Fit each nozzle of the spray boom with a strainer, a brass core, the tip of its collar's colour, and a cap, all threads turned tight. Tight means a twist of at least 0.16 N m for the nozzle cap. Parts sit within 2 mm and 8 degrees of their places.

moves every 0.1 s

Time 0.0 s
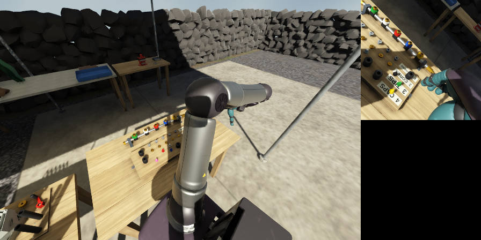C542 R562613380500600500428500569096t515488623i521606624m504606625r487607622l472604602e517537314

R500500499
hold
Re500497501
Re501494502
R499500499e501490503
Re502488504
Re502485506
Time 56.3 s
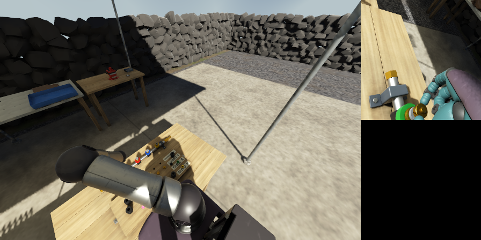C542 R387705337500600500400500495008t517530606i518562608m506545565r490542558l478541553e430580295

R502506501
R501505500
R502503500
hold
hold
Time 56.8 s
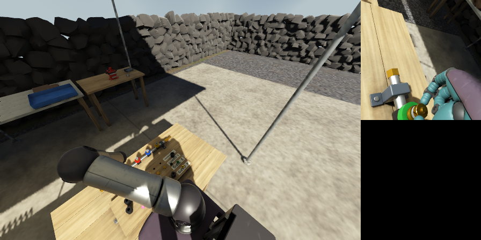C542 R387707337500600500400500495008t517530606i518562608m506545566r490542558l478541553e429582296

Rt500501500m500500501
R501499500i500499500
Rt500499500i500501500m500500499
Rt500497501i500503500m500500499
R501497500t499495500i499504499
R502493500t499492500i499508500m500499504r500500502l500499502e500497496
R506486499t499496500m500500506r500499505l501499504
R512482498t500498500m500499507l500500503
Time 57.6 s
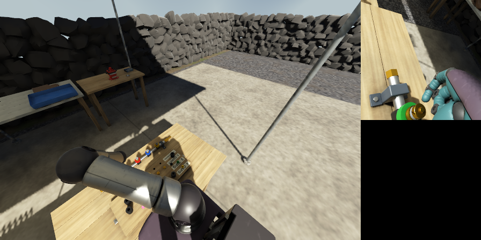C542 R388705337500600500400500495019t516523606i517570608m506544568r490541560l478540555e430580295

R524483496i500501500m500500505r500499505l500500502
R538488494m500499503r500500502l500500502
R550496492m500500502r500500502
R557502490
R559505490r500500501
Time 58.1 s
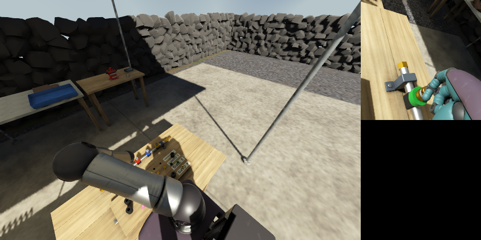C542 R403701334500600500400500495019t517523606i517571608m506544574r490540565l478540558e433574294

R560507489l501499501
R560508489
R561509489
R560511490e495517515
R557515490
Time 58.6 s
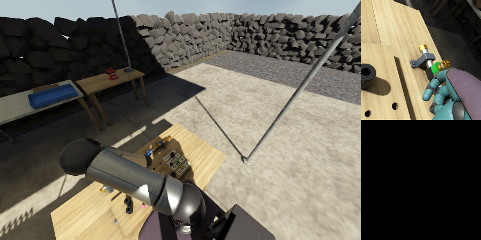C542 R428705329500600500400500495019t517523606i517571608m506544574r490540566l479539559e432577299

R546522492
R533526494
R519524497
R510519498
R505511499
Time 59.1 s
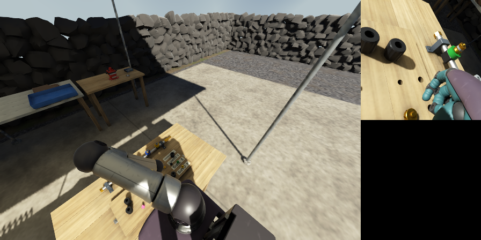C542 R441714327500600500400500495019t517523606i517571608m506544574r490540566l479539559e429589306

hold
R501501500
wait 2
R501500500
R501503500t501505500i501495500
R501510500
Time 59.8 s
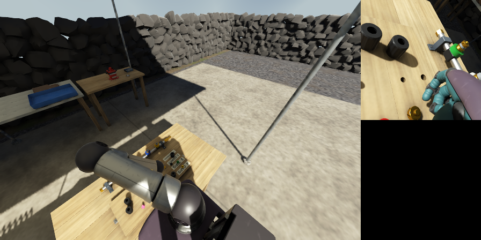C542 R441716327500600500400500495018t517524606i517570608m506544574r490540566l479539559e429591307

R501513500i500495500
R501512500t500502500i500495500
R501508500t500501500i500495500
R502504500t500497500i501495500
Ri501495500
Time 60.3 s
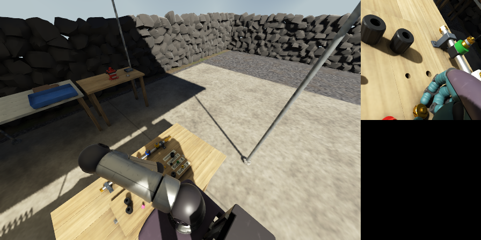C542 R441720327500600500400500495010t517528606i518562608m506544574r490540566l479539559e428595308

Rt500501499i500499499
Rt500505499i500497498m500500498r500500498l500500499
Rt501508498i501495497m500500497r500500497l501500497
R502497500t500505499i501496498m500500497
R501492500t500506498i501494497m500500497r500500497
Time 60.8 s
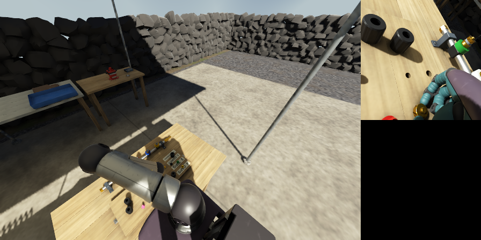C542 R441720327500600500400500495008t518530606i518561607m506544571r490540563l479539557e428595308

R500485500i501493497m500500497r500500497l501500498
R498479502m500500497l500500498
R492475507m500500497r500500497l500500498
R482471514t500502499i501495498m500500497l500500498
R471472522t500501499m500500497r500501498l500501498
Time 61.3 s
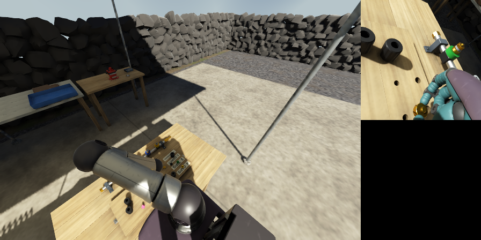C542 R439712329500600500400500495007t518531606i518562608m507544567r490540560l479539554e430586306

R461476528m500501498
R456480532r500502499
R453482535m500500501l500501500e505488496
R452483536e503493498
R452485535e501498500
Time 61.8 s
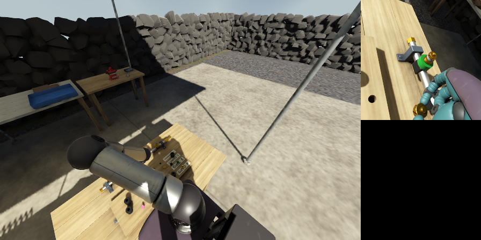C542 R420703342500600500400500495007t518530606i518562608m507544566r490542558l478541553e433578303

R455489533e500502504
R461495529e497509506
R471502522t499502499i501494497m500500499
R483508513t499503499m500501498r500501499l500500499
R492509506i501493496r500501498
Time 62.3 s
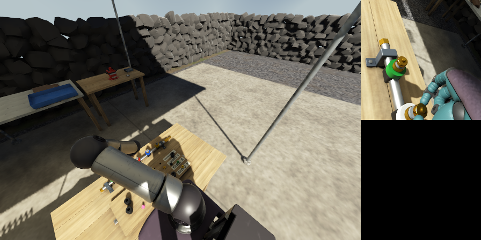C542 R404702353501600500400500495007t518530607i518562608m507544565r490542558l478541552e432581305

Rt500503498i501493497m500501498
Rl500501499
Rt500502498i501494497
Rt500501499i501495498m500500501l501500500
Rm500499502r500500501l501499501
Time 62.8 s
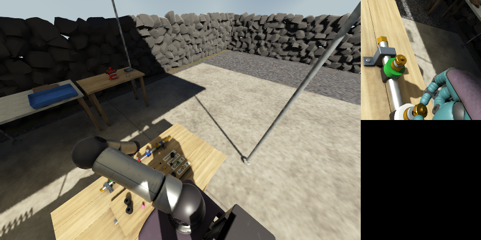C542 R403704354500600500400500495008t518531606i518562608m507545563r490543556l478542551e432582306

Rl501499502
R502501500t499501499r500499502
R502502501
R502504501
R501505500
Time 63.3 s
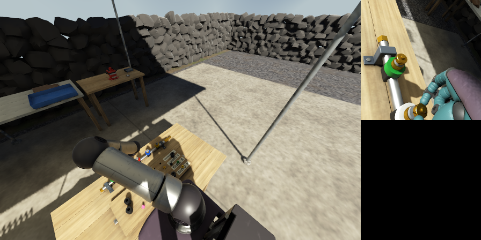C542 R404704354500600500400500495007t517530607i518562608m507544565r490542559l479541553e432583306

R501506500
R501507500
R502505500
hold
Rm500500501
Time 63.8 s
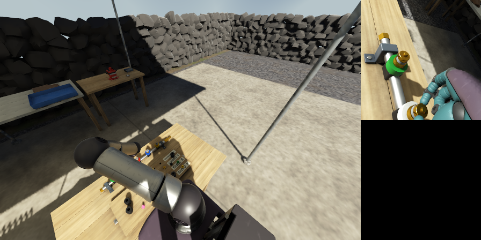C542 R403707354500600500400500495007t517530606i518561608m507544565r490542559l479541553e431585307

Rt500502499
R501499500t500503498i501494497m500500499r499501499l500500499
Ri501493497r499501498l500501499
Rm500501498l500501498
Rm500501498
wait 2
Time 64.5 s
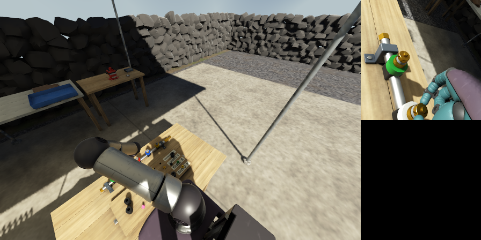C542 R403707354500600500400500495007t518531606i518562608m507545563r489543557l478542551e431585307

Rt499502499i501494497r500500499
R502499500t500501500i501498499
Rt500499500i500501500r500500501
R502498500t500497500i500503500r500500501
R501496500t499495500i499505500
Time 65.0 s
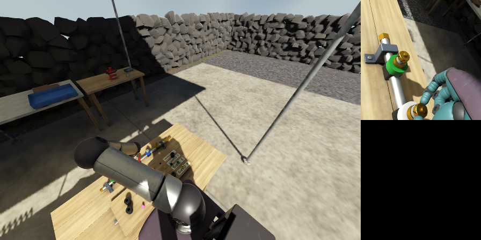C542 R404706354500600500400500495011t518529607i518564608m507545563r490543557l478542551e431584307

R502493500t499491500i499509499m500499505r500498503l500499501
R506487499t499495500i499507499m500499506r500498504l501498505
R513482496i500503500m500500506r500499504l500499504
R527485491m500500506r500500503l500499503
R540491486i500499500m500499505r500500502l501498503
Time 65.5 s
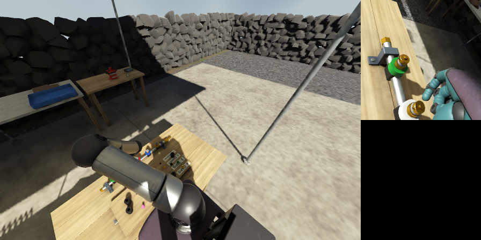C542 R409701352500600500400500495019t517523607i517571608m507544571r490541562l478540555e433579306

R552501483m500499504r500500502l501498503e505493504
R559507481r500500502e503500508
R562511480r500500502l500500502e502506512
R563512479r500500502e502509516
R563514479e501515520
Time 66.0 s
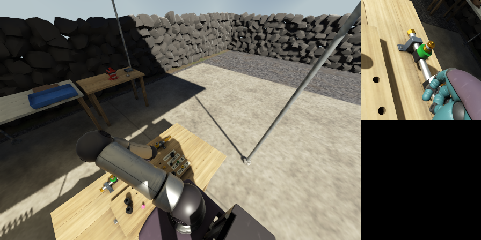C542 R433704344500600500400500495019t517523607i517570608m507543574r490541565l478538559e435579309

R560516479l500501501
R551520483r500499501
R539523487
R524523492
R513519496
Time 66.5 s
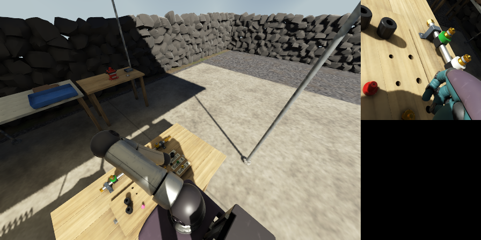C542 R451713338500600500400500495019t517523607i517570608m507543574r490540566l478539560e435589319

R505512498
hold
hold
hold
R502506500t501505500i501495500
R502512500
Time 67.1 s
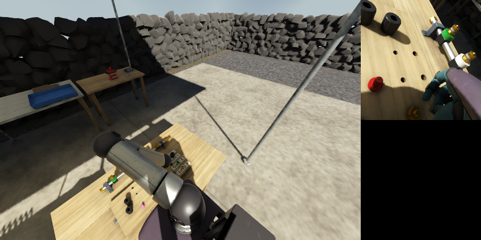C542 R451716338500600500400500495018t517523607i517570608m507543574r490540566l478539560e434593321

R502514500
R502511499t500502500i500495500
R501506499t500502500i500495500
Ri500495500
Rt500503500i500498500
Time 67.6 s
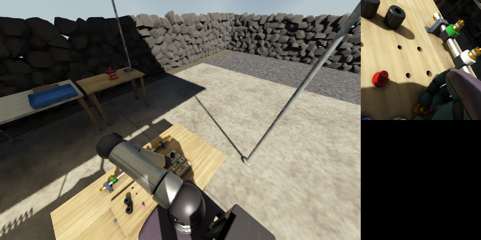C542 R452720337500600500400500495009t517528607i518562608m507543574r490540566l478539560e434597322

Rt500500499i500499499
Rt500503498i500496498m500500498r500501498l501500498
R501499500t500505497i501494497m500500497r500500497
R501495500m500500497l501501497
R501489500t501506498i502492497m500500497r500500497
R500482502m500500497r500500497l501500498
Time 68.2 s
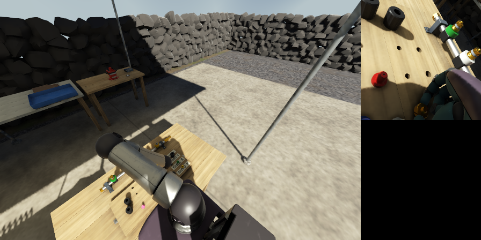C542 R452719337500600500400500495007t518530606i518562608m507544570r490540563l479540557e434596322

R496477505i501492497m500500497l500500498
R489473513m500500497r500500497l500500498
R480471521e503471485
R471474531m500500497r500501497l500501498e503475487
R465478538e503481490
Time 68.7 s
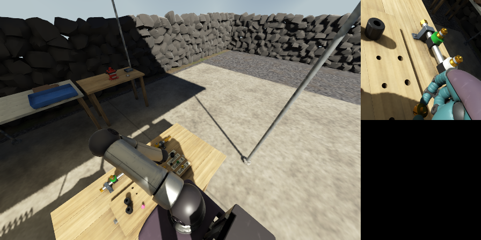C542 R446709344500600500400500495007t518531607i518562608m507544566r490540559l479540554e436585318

R461481542e503488494
R460483543m500501498r500501498l500501498e502493497
R459484543e501497500
R460486542e500502503
R465492538i502492496m500501499r500501499e499507505
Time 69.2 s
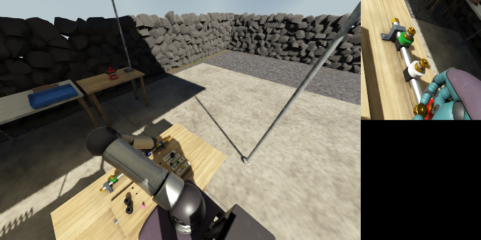C542 R428702362500600500400500495007t518531607i518562608m507545563r490541557l478542551e436582316

R471499531
R481505521
R490509512
R496507505
hold
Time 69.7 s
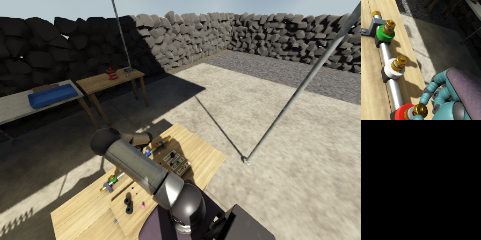C542 R420703371500600500400500495008t518531607i519562608m507545563r490542556l478542551e436586319

hold
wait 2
R502501500
R502503500
R502505500
R501506500
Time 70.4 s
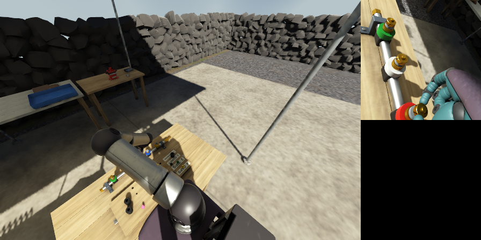C542 R420705371500600500400500495008t518531607i519562608m507545563r490542556l478542551e436587320

R501506499
R501506499
hold
R501502500
hold
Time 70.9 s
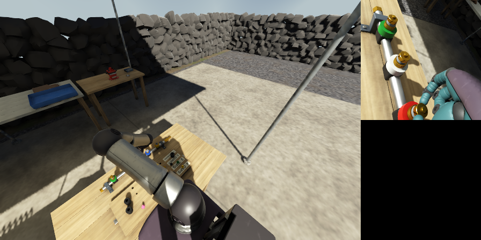C542 R420707371500600500400500495008t518531607i519562608m507545563r490542556l478542551e436589320

hold
Rt499503499i500495498
Rt500501500i500499500
Rt500498500i500502500
R502499499t500495501i500504500
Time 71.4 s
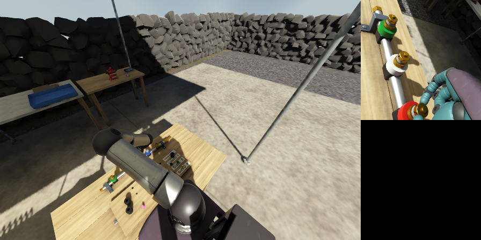C542 R420707371500600500400500495008t518530607i518563608m507545563r490542556l478542551e436589321

R502497499t499492500i499509500m500499502r500499501l500499501
R502493499t499492500i499508499m500499505r500497503l500500503
R505486498t499497499i499505499m500499506r500499506l501498505
R511482495m500500506r500499505l500499503
R523484488m500500506l501498504e503486494
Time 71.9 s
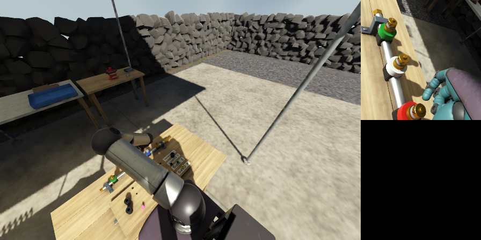C542 R421703370500600500400500495020t517522606i517571607m507544569r490540561l478540555e437586319

R535491481m500499505r500500502
R545500476r500500502l501499503
R551506473r500500502
R554510471m500500501r500500502l500500502e505503511
R555512471r500500502e504508514
